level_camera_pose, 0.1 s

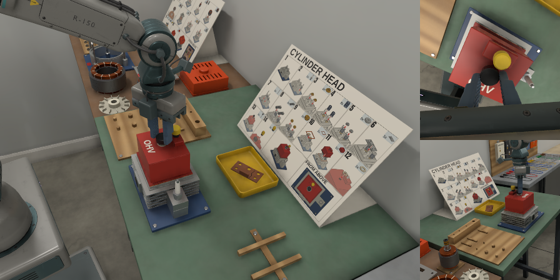R -87 480 558, 0 100 0, 84 0 -54, 28. Base. Camera 1454, 3 66 75, 100 -5 0
R478620390500600500584500446028 B500500500

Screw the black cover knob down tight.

R478620390500600500549500413015
